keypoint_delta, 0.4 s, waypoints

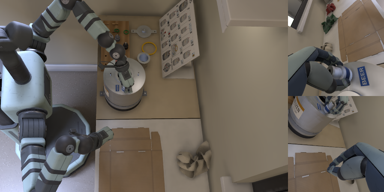R -60 1216 329, 0 100 0, 74 0 68, 0, tips 13 37 104, 14 46 105, 5 37 57, -8 35 50. L 22 1253 585, 0 100 2, -52 -1 85, 26, tips 13 -17 105, 20 -55 106, 4 -57 104, -8 -36 47. Base. Camera 2264, 8 91 40, 100 -9 0

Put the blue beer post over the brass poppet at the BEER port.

R500500500497500497503500503t500502499i500497499m500500500r500500500 L500502498497499503502499495t501503500i500497500m500499500r500502501 B500500500
